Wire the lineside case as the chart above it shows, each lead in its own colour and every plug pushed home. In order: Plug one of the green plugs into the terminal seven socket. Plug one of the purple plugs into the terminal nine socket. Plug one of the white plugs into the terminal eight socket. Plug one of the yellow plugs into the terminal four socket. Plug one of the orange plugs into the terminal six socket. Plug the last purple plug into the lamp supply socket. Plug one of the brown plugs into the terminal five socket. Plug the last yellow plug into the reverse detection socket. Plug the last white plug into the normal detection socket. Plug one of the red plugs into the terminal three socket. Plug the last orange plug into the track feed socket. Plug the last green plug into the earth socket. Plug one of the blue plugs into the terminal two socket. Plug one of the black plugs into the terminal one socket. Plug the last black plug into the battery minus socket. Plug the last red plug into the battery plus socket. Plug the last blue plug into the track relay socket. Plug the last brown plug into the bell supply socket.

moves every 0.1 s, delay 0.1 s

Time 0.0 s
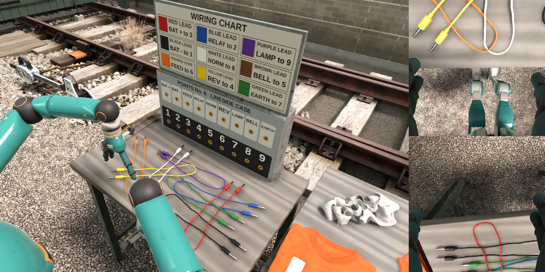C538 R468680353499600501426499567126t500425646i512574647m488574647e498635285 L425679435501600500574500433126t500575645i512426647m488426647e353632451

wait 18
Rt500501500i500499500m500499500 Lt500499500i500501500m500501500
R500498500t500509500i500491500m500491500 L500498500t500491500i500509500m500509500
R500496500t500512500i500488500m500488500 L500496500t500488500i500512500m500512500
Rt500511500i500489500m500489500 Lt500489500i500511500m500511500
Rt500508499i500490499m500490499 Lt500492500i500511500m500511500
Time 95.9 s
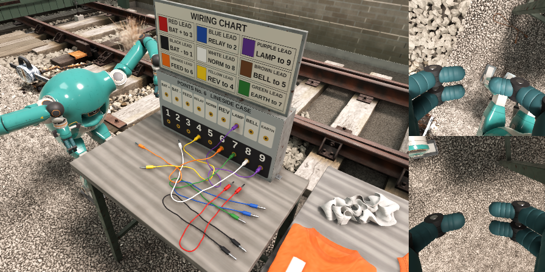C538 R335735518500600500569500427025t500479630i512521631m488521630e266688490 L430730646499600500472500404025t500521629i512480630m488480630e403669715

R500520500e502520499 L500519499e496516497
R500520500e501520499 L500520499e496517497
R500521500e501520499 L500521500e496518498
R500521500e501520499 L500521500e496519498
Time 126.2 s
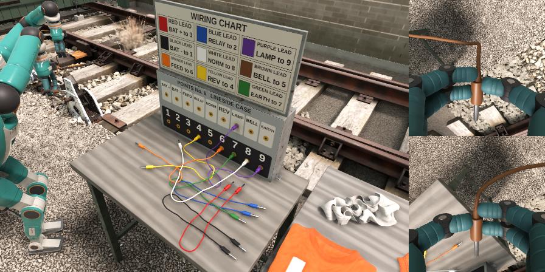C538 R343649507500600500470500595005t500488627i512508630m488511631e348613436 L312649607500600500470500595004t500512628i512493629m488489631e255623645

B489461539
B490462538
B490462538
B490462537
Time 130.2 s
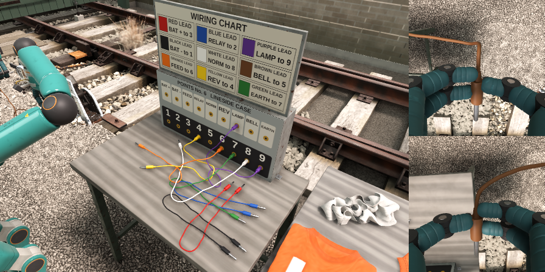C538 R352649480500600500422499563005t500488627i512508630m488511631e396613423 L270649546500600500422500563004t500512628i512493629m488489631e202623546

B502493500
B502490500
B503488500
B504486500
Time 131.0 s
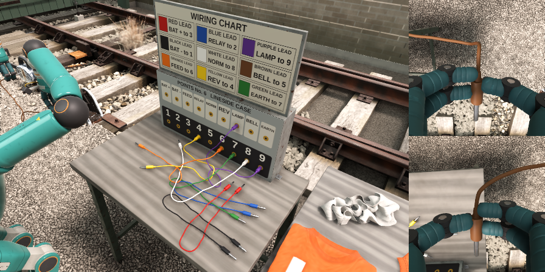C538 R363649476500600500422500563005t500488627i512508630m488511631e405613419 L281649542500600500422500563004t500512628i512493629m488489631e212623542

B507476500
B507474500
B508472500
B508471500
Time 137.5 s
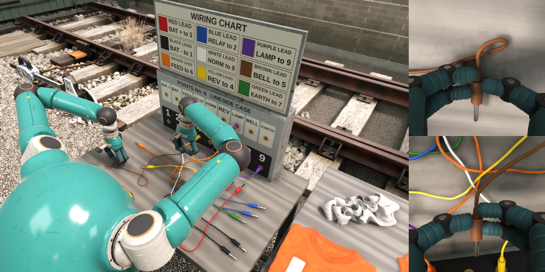C538 R482697473491599507422489562005t500488627i512508630m488511631e521639402 L408712473500600499419501559004t500512628i512493629m488489631e335637483

R529514518502500501500 L500505500
R522509512 Le501497500
R513504506
hold
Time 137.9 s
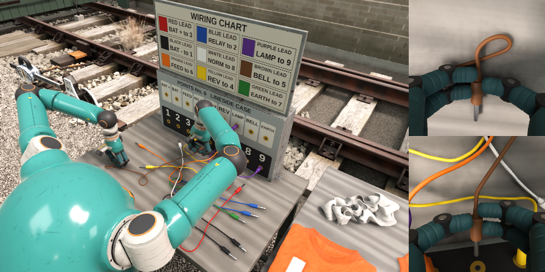C538 R494704481489599508422486561005t500488627i512508630m488511631e519645404 L408714473501600499419501559004t500512628i512493629m488489631e336637483

hold
hold
R503498505500497500500
R506496510500494500500
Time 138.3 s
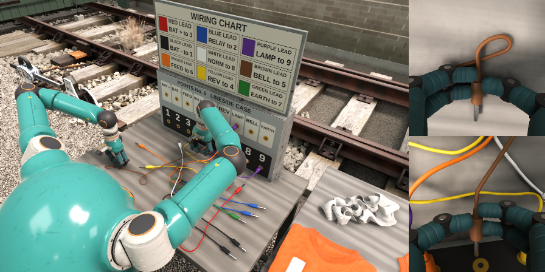C538 R495704481489599509422486561005t500488627i512508630m488511631e519645404 L408714473501600499419501559004t500512628i512493629m488489631e336637483

R506499511
R506502510
R507501510502500499500e493497505
R509498510504500498500
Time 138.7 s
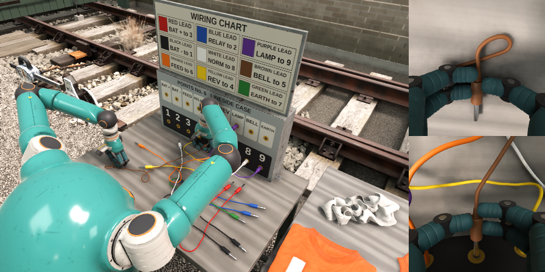C538 R498704486489599508419486557005t500488627i512508630m488511631e515645407 L408714473501600499419501559004t500512628i512493629m488489631e336637483

R509498511505500496500
R510500513505501495500t500523483i500479485m500477484
R509499513504501497500
R510498512
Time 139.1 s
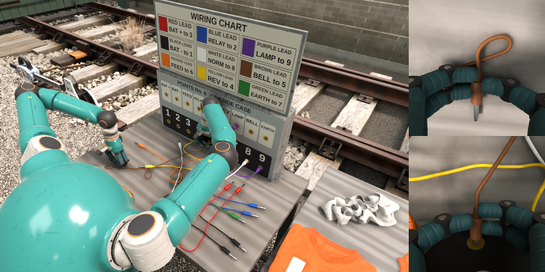C538 R502704491494599514419487557005t500488628i512508630m488510632e513644408 L408714473501600499419501559004t500512628i512493629m488489631e336637483

R507499509
hold
R504499504
R502499501
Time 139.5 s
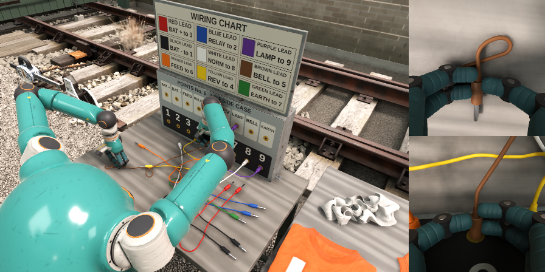C538 R503704492494599515419487557005t500487628i512508630m488510632e512645409 L408714473501600500419501559004t500512628i512493629m488489631e336637483

R500499499
R499499498
R499499498499500501500
hold
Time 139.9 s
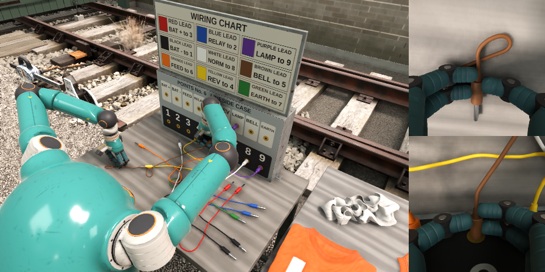C538 R503704491495599515419487557005t500488628i512508630m488510632e514644408 L408714473501600499419501559004t500512628i512493629m488489631e336637483

R498499499500500500500
hold
hold
Ri500479486 L499496501500501500500
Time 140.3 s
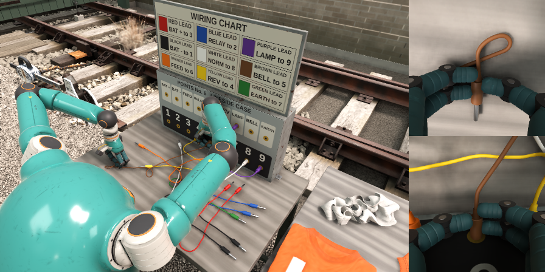C538 R503704491494599515419486557005t500488628i512508630m488510632e514644408 L408714473501600499419501559004t500512628i512493629m488489631e336637483

R498498498t500517488i500486490m500483488 L499491501500502500500
R498495497t500504497i500499497m500497495 L500488501500503500500
R497492495500499500500t500494501i500509500m500507498 L500488501500503500500
R494488493499493500500t500493501i500511500m500508498 L500486503500504500500
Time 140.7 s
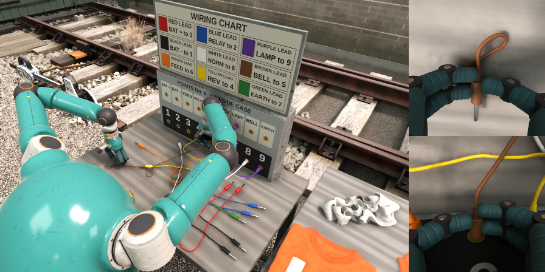C538 R503704491494599515419487557006t500487628i512509630m488511632e514644408 L408711474501600499421501561004t500512628i512493629m488489631e335635482

R491486491499485499500t500492502i500510501m500508500 L499485505500506500500
R486486488499476499500t500496501i500505501m500504501 L499484508500508500500
R481484485498470499500t500499500i500501500e504489496 L499482511500509500500
R475484483498467499500e502488498 L499482512500508500500
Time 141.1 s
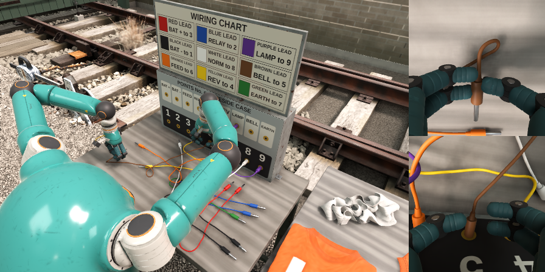C538 R499698487492599512408488538022t500480630i512519630m488519630e516642406 L408705476501600499427501568004t500512628i512493629m488489631e334633481

R471486482498467499500 L498483512500508500500
R469488481498468498500 L499486515500509500500
R467489482499468498500 L498490518500509501500
R466491481499468499500 L498491520500509501500
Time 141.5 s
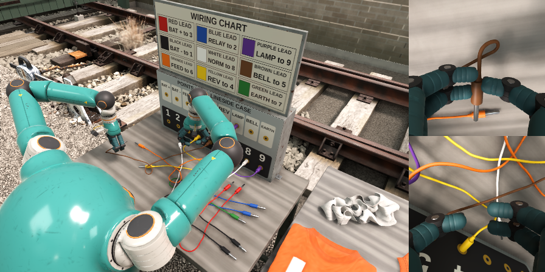C538 R484691478490599505402491483022t500480629i512519630m488519631e516637406 L407697483501600499438501578004t500512628i512493629m488489631e332631479

R465493481499469498500 L498491520501510500500
R464495481499469498500e491492505 L499493520501510500500
R465497482499468498500 L498496520500509500500
R466499483500468498500 L499498521500509500500
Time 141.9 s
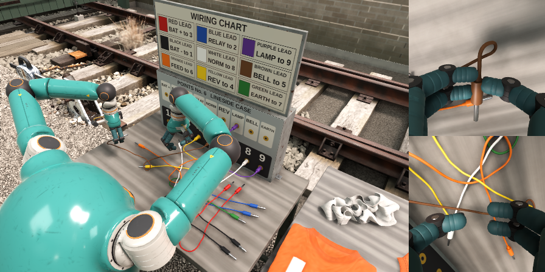C538 R471688470492600500417494444022t500480629i512519630m488519631e514635407 L406693491500600500449500586004t500512628i512493629m488489631e332630480

R467501484500468498500 L499498521501509500500
R470503485500467498500 L499498520501508500500
R474506486500467499500 L499499517500507500500
R478509489501467499500e492503505 L499499514500506500500
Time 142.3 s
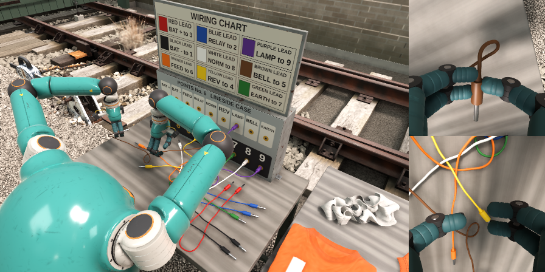C538 R455689462497600497461496408022t500480629i512519630m488519631e508636411 L406692501500600500462500592004t500512628i512493629m488489631e334631481

R483511492501467499500e493503504 L500499512500505500500
R489511495501473499500 L500500511501504500500
R495511498501481499500 L500501510501504500500
R499507499500490500500 L500500506500503500500
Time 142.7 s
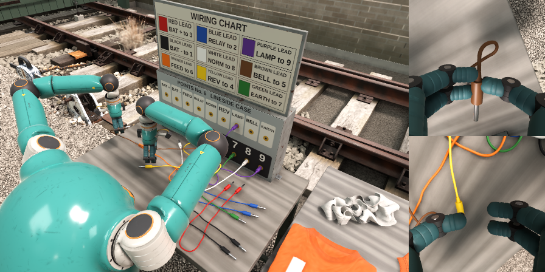C538 R448693459500600499504499400022t500480629i512519630m488519631e506638412 L405692506500600500469500595004t500512628i512493629m488489631e335632482

R500502499500497500500
hold
hold
B500501500
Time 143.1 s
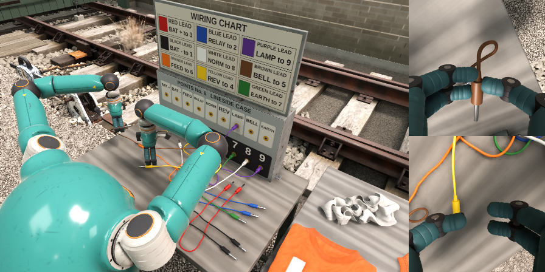C538 R448694459500600499510499400022t500480629i512519630m488519631e506638412 L405692507500600500471500596004t500512628i512493629m488489631e335632482

B501505501
B502513502
L499501501 B503521503
B504525504
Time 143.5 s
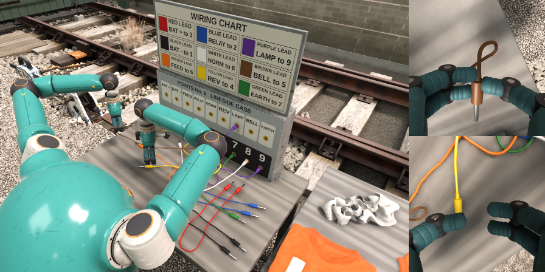C538 R447694460500600499510499400022t500480629i512519630m488519631e504638414 L404692509500600500470500596004t500512628i512493629m488489631e333632483

B504523504
B503516502
R502500499 B501507501
hold
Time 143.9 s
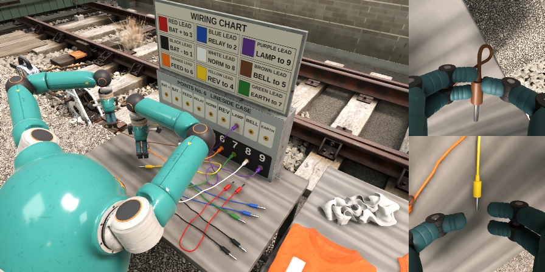C538 R438694469500600499511499401022t500480629i512519630m488519631e497638422 L395693517500600500469500595004t500512628i512493629m488489631e325632490

hold
hold
hold
hold
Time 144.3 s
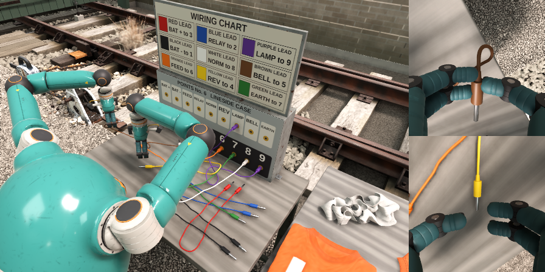C538 R439694469500600499511499401022t500480629i512519630m488519631e497638423 L395692516500600500469500595004t500512628i512493629m488489631e325632490

hold
hold
hold
hold
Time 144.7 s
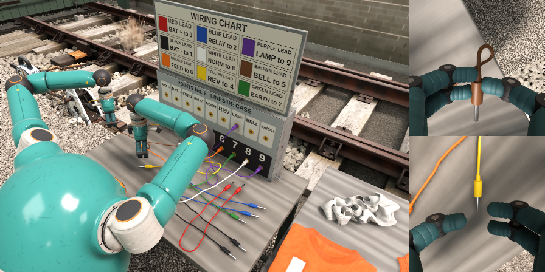C538 R439694469500600499511499401022t500480629i512519630m488519631e497638423 L395692516500600500469500595004t500512628i512493629m488489631e325632490

hold
hold
hold
R503502500500501500500
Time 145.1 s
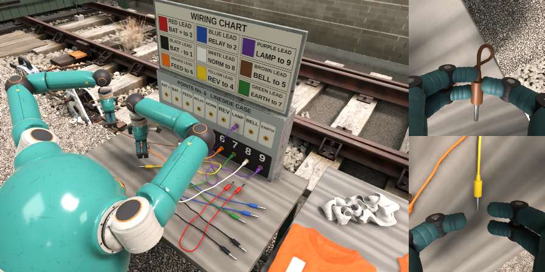C538 R439694469500600499511499401022t500480629i512519630m488519631e497638423 L395692516500600500469500595004t500512628i512493629m488489631e325632490

R506505500500502500500
R507510500500503500500
R507515500500503500500
R506520499500503500500
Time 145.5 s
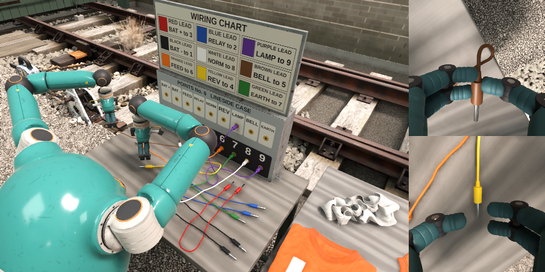C538 R441698469500600499508499400022t500480629i512519630m488519631e498640422 L395692516500600500469500595004t500512628i512493629m488489631e325632490

R506525499500503500500
R505530500
R503533501500501500500
R501526500
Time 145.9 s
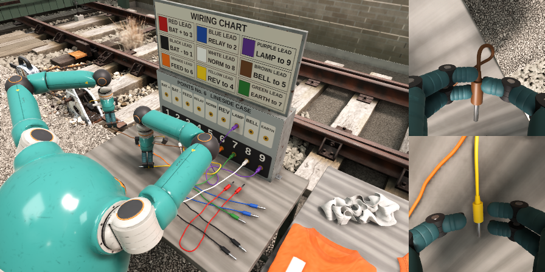C538 R443710469500600498504498400022t500480629i512519630m488519631e500646421 L395692516500600500469500595004t500512628i512493629m488489631e325632490

R500515500t500505500i500496500m500496500
R500507500t500506500i500495500m500495500
Rm500495500
Rt500503500i500495500m500495500
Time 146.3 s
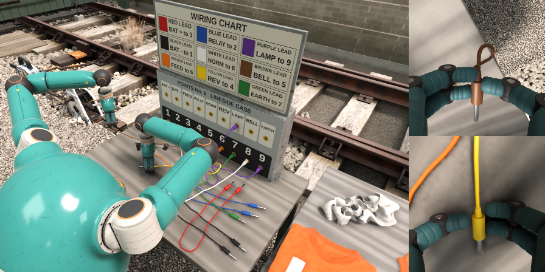C538 R443716469500600499504499400014t500485629i512515630m488515631e500651421 L395692516500600500469500595004t500512628i512493629m488489631e325632490

Rt500502500i500495500m500495500
Rt500498500i500495500m500500499
Ri500495500m500501500
Rt500504497i500497498m500495498
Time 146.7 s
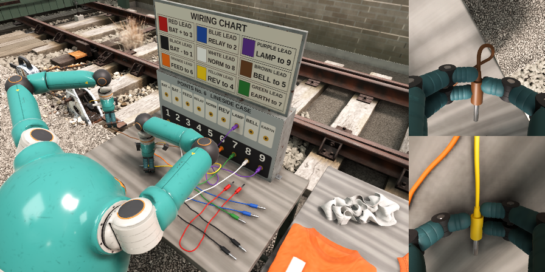C538 R443716468500600499504499400010t500485630i512511631m488513631e500651421 L395692516500600500469500595004t500512628i512493629m488489631e325632490

R500500500t500515491i500491494m500487494
Rt500523484i500485489m500481488
Rt500524482i500482487m500479486
R500497500t500522483
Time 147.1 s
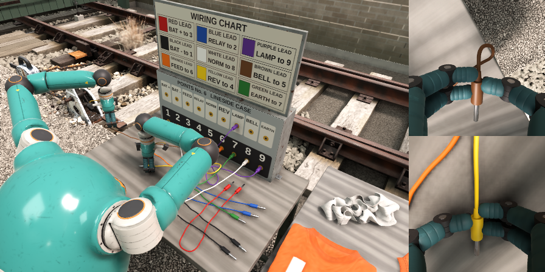C538 R443716468500600499504499400005t500488628i512509629m488512630e500651421 L395692516500600500469500595004t500512628i512493629m488489631e325632490

R500493500500501500500i500481488
R501487500500506500500e502489499
R503480499500512500500t500522483
R508471498501520500500
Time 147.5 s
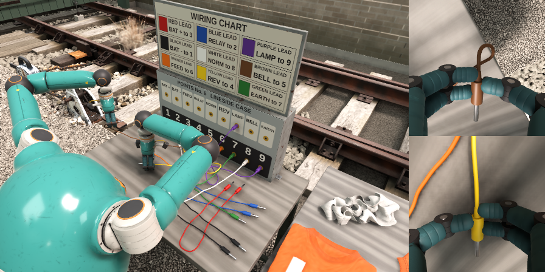C538 R444711469500600499497499400005t500489628i512509629m488512630e501649421 L395692516500600500469500595004t500512628i512493629m488489631e325632490

R513466498501527500500
R518464497500530500500
R522465496500529500500
R526466496500529500500
